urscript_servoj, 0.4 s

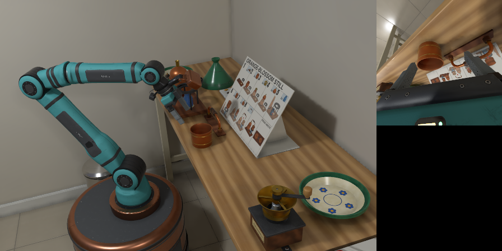R joints 19 -41 131 1 60 0, 349 -96 118, 47 -15 -87, 33 95 1, 110. Camera 236 -1487 872, 8 86 -50, 99 -14 -9
servoj([0.3334, -0.7122, 2.2884, 0.0156, 1.0499, -0.0017])
rq_move(1)

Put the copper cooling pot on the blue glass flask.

servoj([0.4260, -0.5874, 2.2494, 0.0049, 1.0070, -0.0059])
